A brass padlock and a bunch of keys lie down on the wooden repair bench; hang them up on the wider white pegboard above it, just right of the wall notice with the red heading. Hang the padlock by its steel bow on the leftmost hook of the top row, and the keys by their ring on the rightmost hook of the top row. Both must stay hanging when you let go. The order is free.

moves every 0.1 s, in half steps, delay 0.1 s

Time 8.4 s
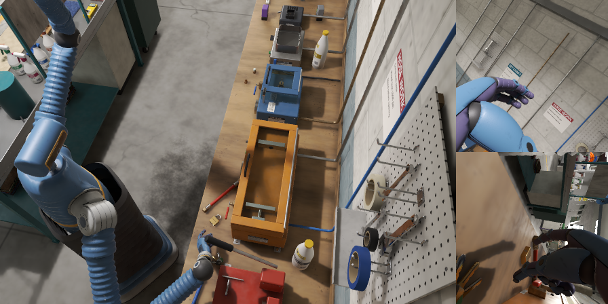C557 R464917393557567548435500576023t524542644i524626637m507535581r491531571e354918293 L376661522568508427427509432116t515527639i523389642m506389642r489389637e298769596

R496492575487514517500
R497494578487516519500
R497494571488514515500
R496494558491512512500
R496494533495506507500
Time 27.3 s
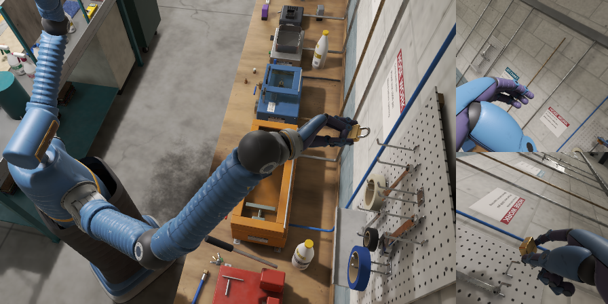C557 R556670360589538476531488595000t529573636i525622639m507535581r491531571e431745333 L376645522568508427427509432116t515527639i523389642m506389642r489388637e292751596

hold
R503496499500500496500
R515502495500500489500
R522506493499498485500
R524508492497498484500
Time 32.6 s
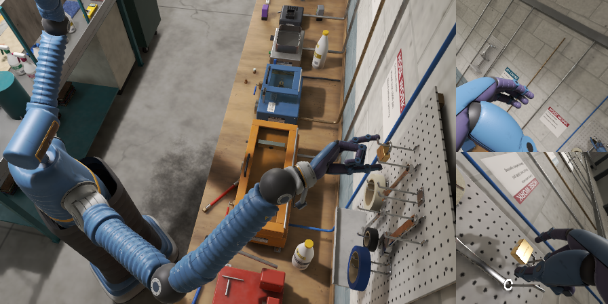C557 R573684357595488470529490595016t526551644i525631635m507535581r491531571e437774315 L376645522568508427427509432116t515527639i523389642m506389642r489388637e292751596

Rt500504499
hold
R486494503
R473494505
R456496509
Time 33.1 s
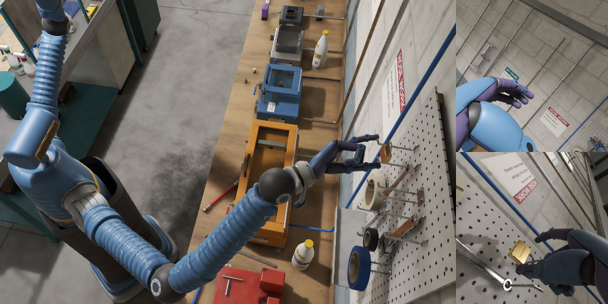C557 R572684357595488470529490595013t526555643i525631635m507535581r491531571e437774315 L376645522568508427427509432116t515527639i523389642m506389642r489388637e292751596

R439496514
R431494515
R431494515
R448494513
R475496506
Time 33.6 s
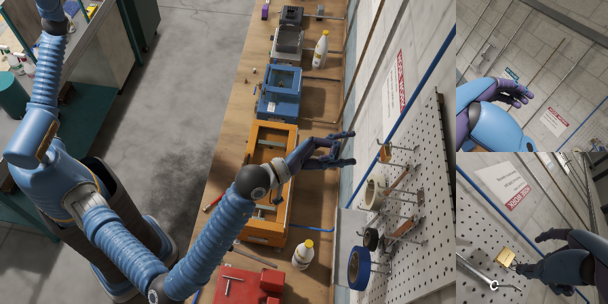C557 R556683360595488470529490595013t526555643i525631635m507535581r491531571e434780309 L376645522568508427427509432116t515527639i523389642m506389642r489388637e292751596

hold
hold
hold
R483524506509500493500t494468504i490478507
R471556509519502488500t489440499i490474508
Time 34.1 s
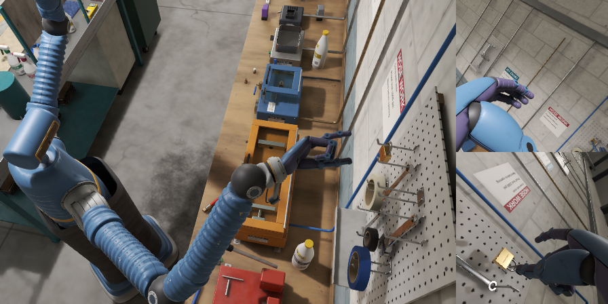C557 R556684361595488470529490595014t525554643i524630635m507535581r491531571e434780309 L376645522568508427427509432116t515527639i523389642m506389642r489388637e292751596

R477590504523502483500t491450498i494477505
R487604500525502479500t495476496i499487501
R492614493524502481500i500490500
R489612490523500485500i500490500
R484610486519498490500t500505499i500490500
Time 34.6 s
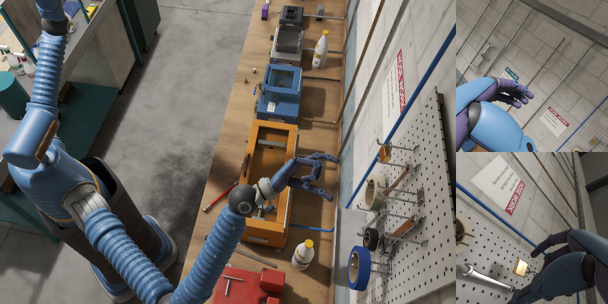C557 R552713360591481465527463589051t515499643i515595642m507535581r491531571e434815299 L377645522568508427427509432116t515527639i523389642m506389642r489388637e292751596

R481608482517498494500t500505500i500489500e477616481
R478604479517498495500t500507501i500489500
R475604474515498499500t500509501i500489500
R472604471514496503500t500511501i500490500
R472604471513496505500t499511501i500490500
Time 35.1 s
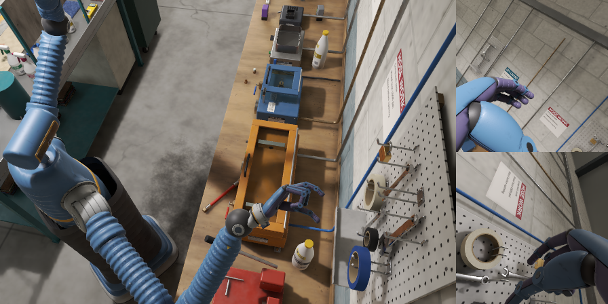C557 R546742354592484464524450583032t516509644i515577642m506536580r491531571e427846296 L376645522568508427427509432116t515527639i523389642m506389642r489388637e292751596

R471602470512496507500t499505500i500490500
R467600469512496507500t499505500i500495500e449600498
R462598469512496509500t499500500i500499500e443594498
R459598468511496510500t499505501i500497499m500498498r500500498
R457596467510498512500t499502500i500498500m500498500r500500499
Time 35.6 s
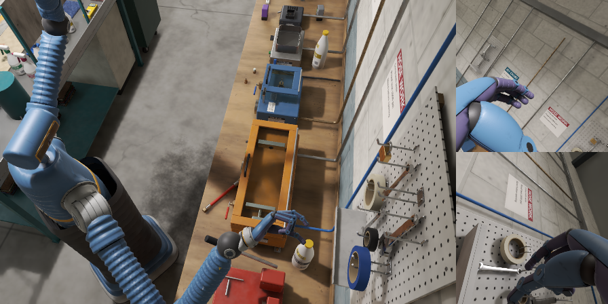C557 R538770346594494466524443578023t516513645i515568642m506536580r491531570e414872296 L376645522568508427427509432116t515527639i523389642m506389642r489388637e292751596

R457596467512498515500t499501500i500499500
R457594467512498515500t499503500i500497500m500499498r500501498
R454594468511498517500i500497499m500499496r500501497
R452594468511498517500t499504500m500500496r500500496
R452592469513500517500t499501500i500502501m500498502r500499503
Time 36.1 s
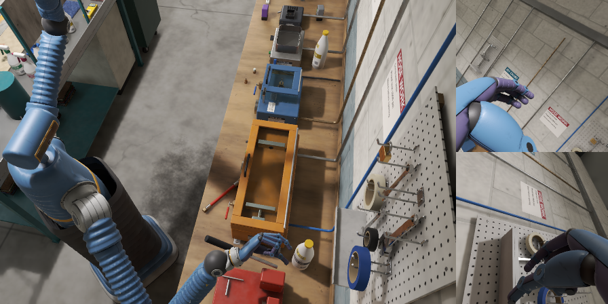C557 R527797337594511468531439573019t516516645i515564641m506536578r491532567e395891297 L376645522568508427427509432116t515527639i523389642m506389642r489388637e292751596

R449592471512502519500t499501500i500499500m501498502r500499503
R448590472512502519500i500502501m501499502r500500503
R448590474512502519500e418544504
R447590476514502520500
R445590476513506522500m500499501
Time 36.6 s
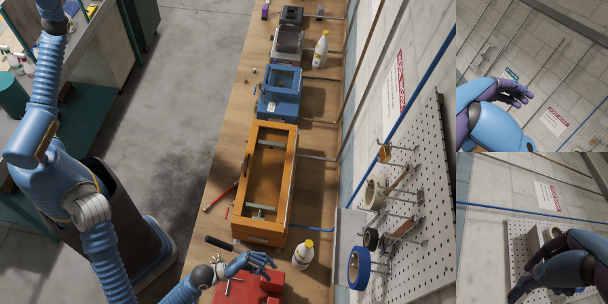C557 R514824330590530469543438565020t517516645i515566642m507535579r492531570e374904299 L376645522568508427427509432116t515527639i523389642m506389642r489388637e293751596

R444590479513506522500
R443592486513508522500
R445592488515510523500
R444590494517512523500
R443590498517514523500
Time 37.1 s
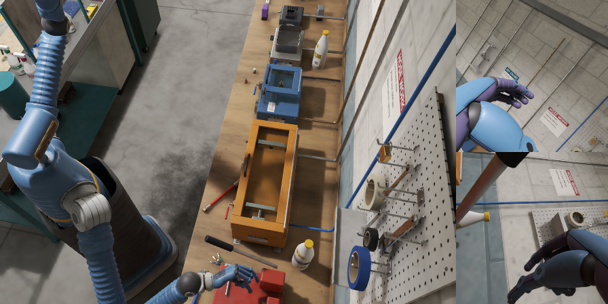C557 R499850326579552468560440553020t517516645i515566642m506535579r492531570e356916306 L376645522568508427427509432116t515527639i523389642m506389642r489388637e293751596

R444590507517516523500
R446590514517520523500
R448588526519524524500
R451586540520526522500
R458580557520530522500
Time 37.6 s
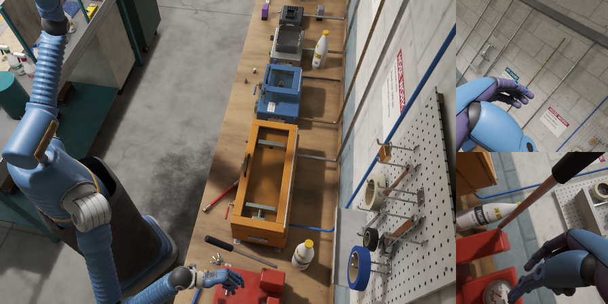C557 R485876331561572465580447530020t517516645i515566643m506535579r492531570e345930323 L376645522568508427427509432116t515527639i523389642m506389642r489388637e293751596

R464574570518534521500
R473562584516534521500
R480554595513534517500
R487542604511534517500
R490538607509534516500
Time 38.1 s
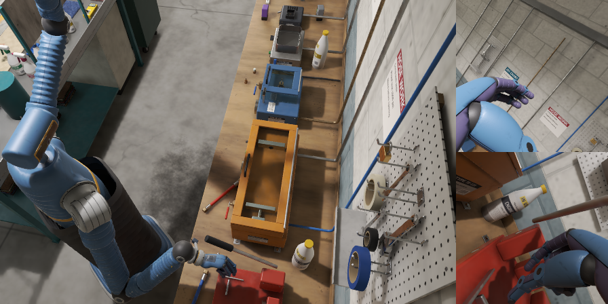C557 R477894353536585461592460497020t517516645i515566643m506535579r492531570e354943351 L376645522568508427427509432116t515527639i523389642m506389642r489388637e293751596

R490536607506532519500
R484540601504528523500e553512571
R470554576505526527500e531502526
R456566545506524530500e503504520
R457564518508520524500e481510529
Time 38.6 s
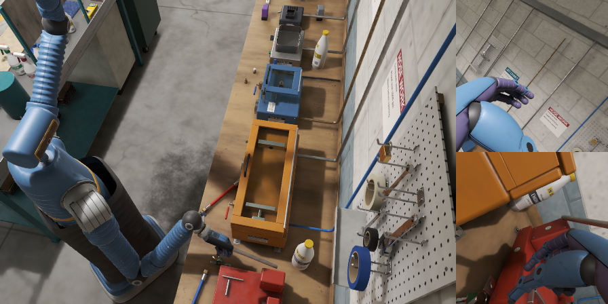C557 R471906375510591459594477473020t517516645i515566643m506535579r492531570e363947366 L376645523568508427427509432116t515527639i523389642m506389642r489388637e293751596

R469552503507516515500
R484528496504508508500
hold
R501498498
hold
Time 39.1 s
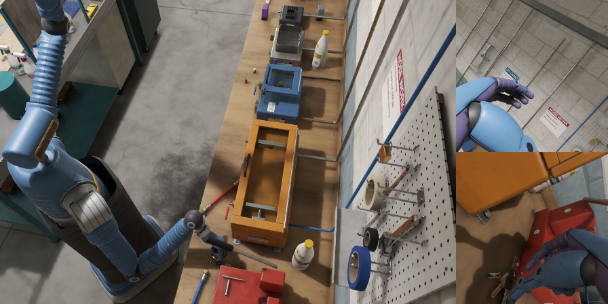C557 R465915376497592462592488464020t517516645i515566643m506535579r492531570e359948371 L376645523568508427427509432116t515527639i523389642m506389642r489388637e293751596

hold
hold
hold
R501498496
hold
hold
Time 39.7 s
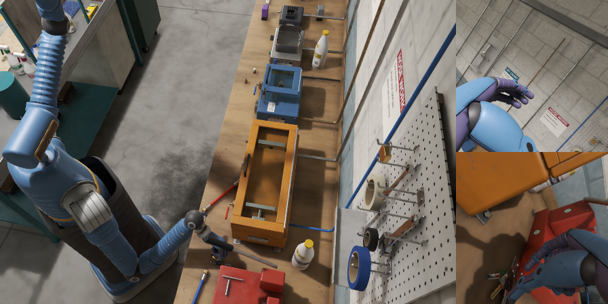C557 R466915376497592462593488464020t517516645i515566643m506535579r492531570e359948371 L376645522568508427427509432116t515527639i523389642m506389642r489388637e293751596

hold
R498506493500504506500
R498514489497508514500
R499520485496508518500
R499522485496508518500
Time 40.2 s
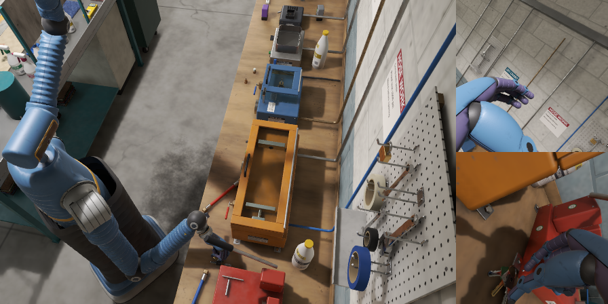C557 R465918374488591461592495460020t517516645i515566643m506535579r492531570e361948371 L376645523568508427427509432116t515527639i523389642m506389642r489388637e293751596

R499526487497508514500
R499528491498506510500
R498526495500504506500
R497520497
R498510499
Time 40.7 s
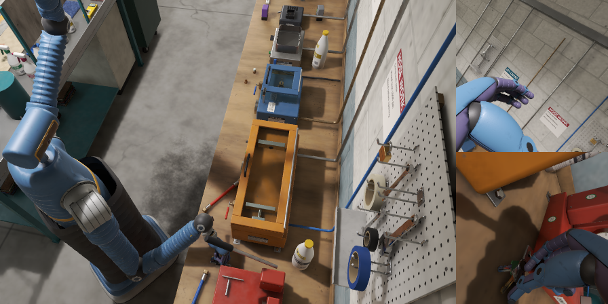C557 R465925372479589460590502456020t517516645i515566643m506535579r492531570e361948372 L376645522568508427427509432116t515527639i523389642m506389642r489388637e293751596

hold
Rt498500500i500499500
Rt499504500i501495499m500499500r500500499
Rt499507500i501492498m500500496r500500496
R496500499502498501500t499508500
R494498500504494500500t499506500m501500496r500500496
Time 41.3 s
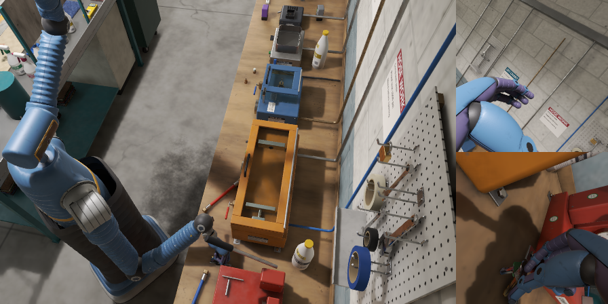C557 R465926372479589460590502456017t516517645i515562641m506536578r492532569e361948372 L376645523568508427427509432116t515527639i523389642m506389642r489388637e293751596

R491498501506492496500i500498500m501500496r500501496
R489498500508488495500t499503500i500499500
R487498500512486496500t499502500m500499497r500501499
R487498500512486496500t499500500i500499500m500498498r500500501e470500493
R485498501512486496500i500500501m500497499r500500502e469500493
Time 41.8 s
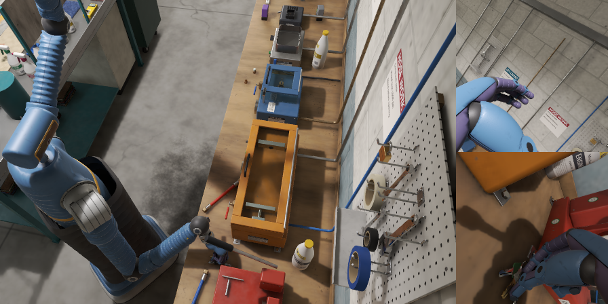C557 R463926373485593465594502465013t516521645i515561641m506537576r492533563e355949371 L376645522568508427427509432116t515527639i523389642m506389642r489388637e293751596

R485498501512486496500m500498500r500500503
R485498499515484495500t499500500m500498501r500500503
R485500499514484497500t499498500i500502500e468498484
R484500498514486497500i500503500m501498501r500499502e470492455
R484500498514486497500i500503500m501499501e471486434
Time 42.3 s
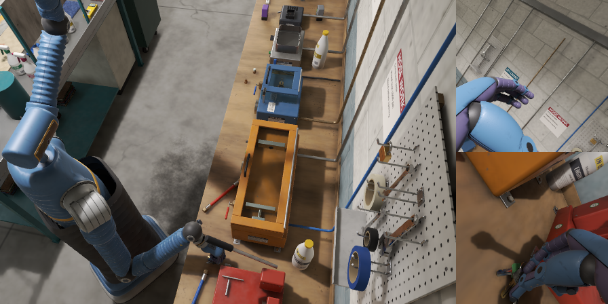C557 R460925374492596474597502477015t516519645i515562642m506536577r491532567e348949370 L376645523568508427427509432116t515527639i523389642m506389642r489388637e293751596

R482500496513484499500m500499502e472482426
R482500496513484499500r500500501e470478425
R482500498515486499500e468474424
R482500498515486499500e468470424
R481500495513486499500e466468424
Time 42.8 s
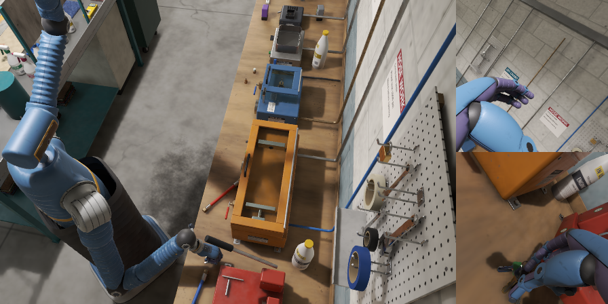C557 R457925374497599484599501490018t516518645i515566642m506535578r491532569e341944351 L376645522568508427427509432116t515527639i523389642m506389642r489388637e293751596

R479500494513484499500e465472438
R479500494515484501500t499499500e464482465
R479500494515486501500e462488486
R476500495515486501500e460490492
R474500495515486501500e460484477
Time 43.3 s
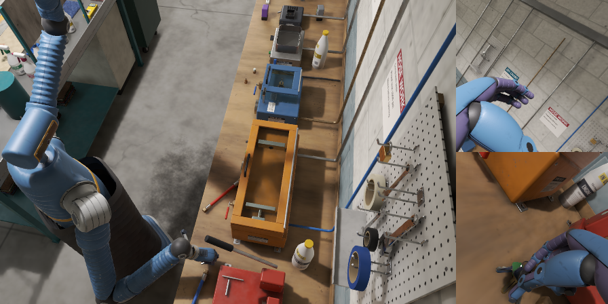C557 R452925373499600496600501503018t516518645i515566642m506535578r491532569e333938338 L376645522568508427427509432116t515527639i523389642m506389642r489388637e293751596

R473500492515484501500t499500500e459468449
R471500492515484501500e457462444
R470500489515486501500e456470463
R469500491514486503500e458480482
R467500492514484503500e456474475
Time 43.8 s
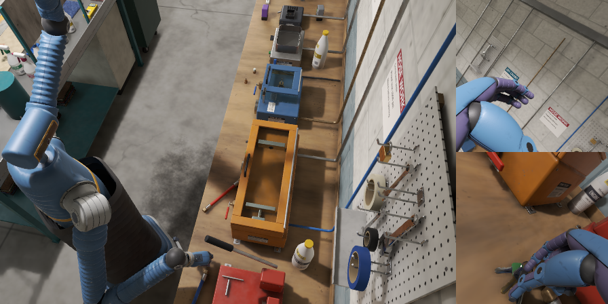C557 R446925372497600508599501516016t517519645i515566642m506535578r491532569e323931328 L376645522568508427427509432116t515527639i523389642m506389642r489388637e293751596

R465500491512484502500e451456452
R461502490512484502500e449450447
R457500490514484503500e449460466
R454502492514486503500e448470485
R453502493511486504500e450476492
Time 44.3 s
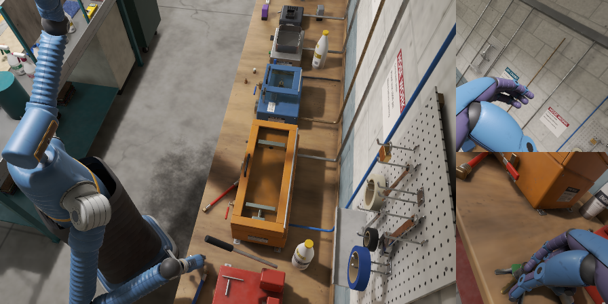C557 R435925371493598520595501531016t517519645i515566642m506535578r491532569e309920318 L376645522568508427427509432116t515527639i523389642m506389642r489388637e293751596

R457500495509486503500t498497499i500501500m501500502r500500502
R465502496508490503500t498496499
R477498498504494501500t497496499r500500501
R490492498t498499500
R496482500t498500500
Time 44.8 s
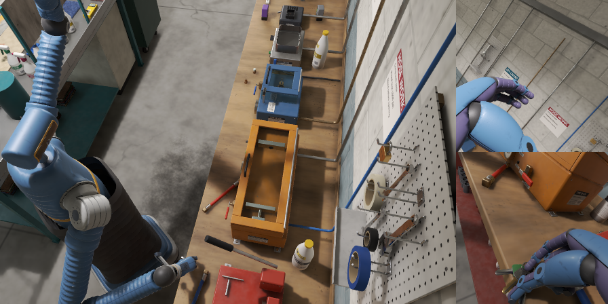C557 R427925370489596524592501539020t516516644i515567642m507535578r491532571e302916317 L376645522568508427427509432116t515527639i523389642m506389642r489388637e293751596

R500468500m500499502
R500470500
R498482499
R498494499
hold
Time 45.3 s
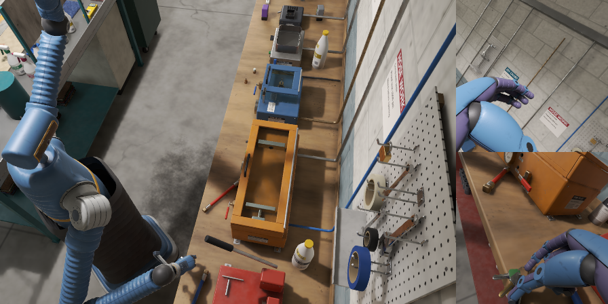C557 R427920370489596524592501540020t516516644i515567642m506535579r491532571e304915315 L376645522568508427427509432116t515527639i523389642m506389642r489388637e293751596

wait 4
R499498502
hold
hold
hold
R489490490510508508500t499503500i500497500
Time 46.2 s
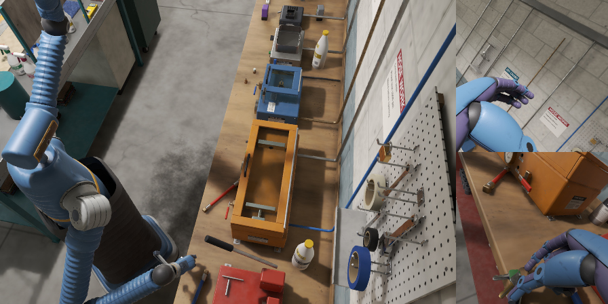C557 R427921370489596525592501540020t516516644i515567642m506535579r491532571e304915315 L376645522568508427427509432116t515527639i523389642m506389642r489388637e293751596

R478482479519518518500t499505500i500496500
R465480474526526522500i500496500
R457484478529532526500t498505500i500496500
R456488482528536527500t498505500i500495500
R459488485526536529500t498505500e455502535
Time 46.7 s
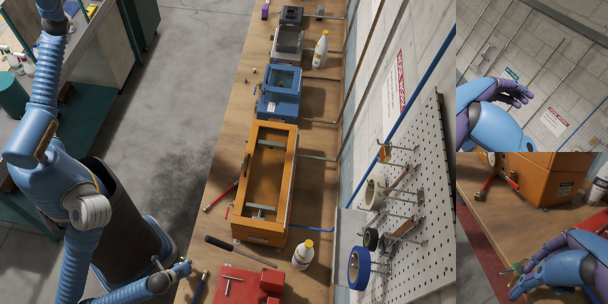C557 R419917367480586546597511521013t516520645i515561642m506535579r491532571e294915320 L376645522568508427427509432116t515527639i523389642m506389642r489388637e293751596

R464490489525536531500t499501500i500499500e460502534
R467492490525536531500t499504500i500496499m500499499r500500498e463502531
R471494492523536530500t499501500i500499500m500499502r500499500
R474496495521536529500t499500500r500500501
R476494495521536529500t498503500i500497499m500499500r500500499
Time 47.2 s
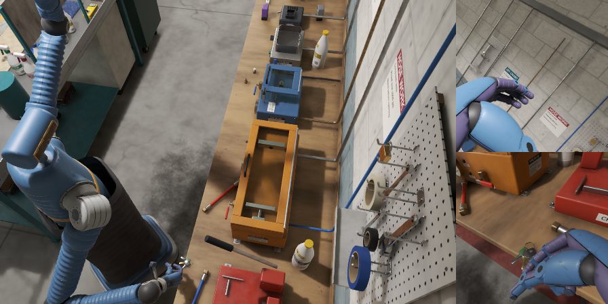C557 R410914365479567571593536494010t517522645i515558642m506535579r492531570e284915328 L376645522568508427427509432116t515527639i523389642m506389642r489388637e293751596

R478496496521538529500m500499497r500501497
R482498498521538531500m501500496r500500496e460470500
R485500501521538531500t499500500i500503501m500499503r500500502e457456484
R487502501521536531500t499499499i500503501e455442471
R489504502521538531500t499503499i500498499m500499502r500500501e456432463
